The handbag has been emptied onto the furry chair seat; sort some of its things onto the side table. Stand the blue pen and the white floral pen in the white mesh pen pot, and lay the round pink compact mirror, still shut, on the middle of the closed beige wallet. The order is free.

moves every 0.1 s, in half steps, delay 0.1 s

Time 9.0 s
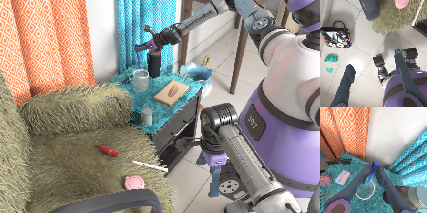C538 R483702620424555535541500591011e591626606 L542682402500600500482500598100e576641331

R497550492
R498568493
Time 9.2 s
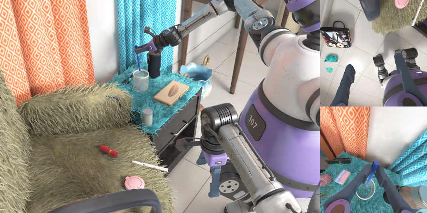C538 R483705620424555534541500591011e590627606 L542682402500600500482500598100e576641331

R500574497
R500572500
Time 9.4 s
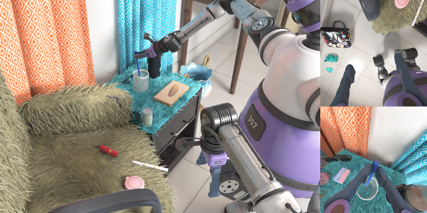C538 R482715619424555534541500591011e585632605 L542682402500600500482500598100e576641331

R500566500
R502552501
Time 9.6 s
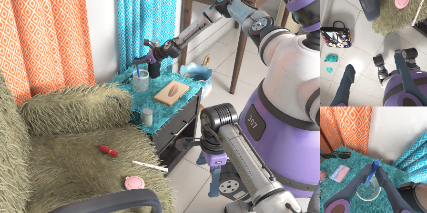C538 R482721619424555534541500591011e583634605 L542682402500600500482500598100e576641331

R502542501
R500530500
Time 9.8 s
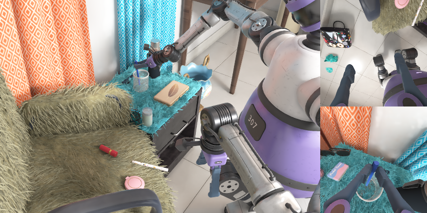C538 R482726619424554535541500591011e580637604 L542682402500600500482500598100e576641331

R500522500500498500500
hold
